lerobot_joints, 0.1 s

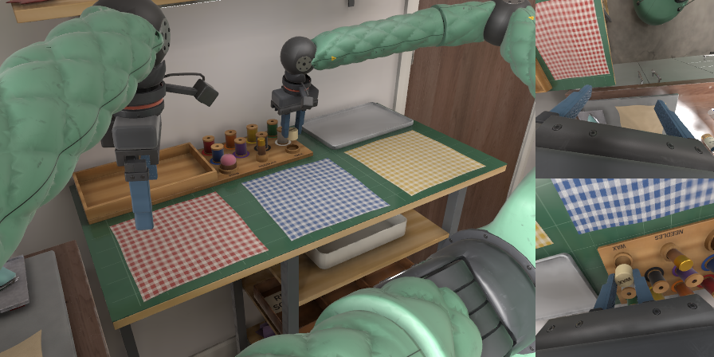R joints 110 28 -102 103 -84 80 -105, 767 1 69, 18 0 -98, 2 100 0, 28. L joints 36 120 -6 135 126 -95 105, 378 470 253, 3 7 -100, -94 34 0, 110. Torso joints 514. Base. Camera -142 564 574, 75 -40 -52, -49 -87 -4
{"right_j1.pos": 109.8, "right_j2.pos": 28.1, "right_j3.pos": -102.2, "right_j4.pos": 103.2, "right_j5.pos": -83.7, "right_j6.pos": 80.4, "right_j7.pos": -104.8, "right_grip.pos": 26, "left_j1.pos": 36.1, "left_j2.pos": 120.5, "left_j3.pos": -6.2, "left_j4.pos": 134.9, "left_j5.pos": 125.9, "left_j6.pos": -95.1, "left_j7.pos": 104.7, "left_grip.pos": 100, "t1.pos": 514.1, "forward.pos": 0.0, "left.pos": 0.0, "turn_left.pos": 0.0}

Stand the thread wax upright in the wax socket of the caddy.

{"right_j1.pos": 109.7, "right_j2.pos": 28.1, "right_j3.pos": -102.3, "right_j4.pos": 103.4, "right_j5.pos": -83.9, "right_j6.pos": 80.3, "right_j7.pos": -104.7, "right_grip.pos": 23, "left_j1.pos": 36.0, "left_j2.pos": 120.5, "left_j3.pos": -6.2, "left_j4.pos": 134.9, "left_j5.pos": 125.9, "left_j6.pos": -95.0, "left_j7.pos": 104.7, "left_grip.pos": 100, "t1.pos": 514.1, "forward.pos": 0.0, "left.pos": 0.0, "turn_left.pos": 0.0}
